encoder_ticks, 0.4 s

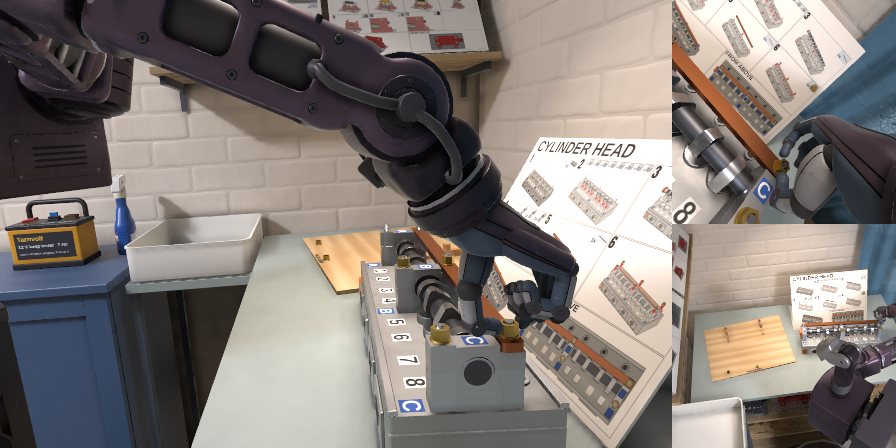R joints 77 126 -104 89 99 -29 -1, 158 -657 130, 0 0 -100, 77 -64 0, 8, tips 11 24 90, 19 54 92, 6 37 59, -8 34 53, -18 33 48. Torso joints 694. Base. Camera -168 -767 294, 73 65 -21, 65 -76 -5
2926,3486,860,3063,3176,1723,2041,8,11,24,90,19,54,92,6,37,59,-8,34,53,-18,33,48,694,0,0,2048

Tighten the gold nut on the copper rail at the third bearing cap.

2926,3486,859,3063,3176,1724,2041,0,9,34,88,21,43,90,6,37,59,-8,34,52,-18,33,48,694,0,0,2048
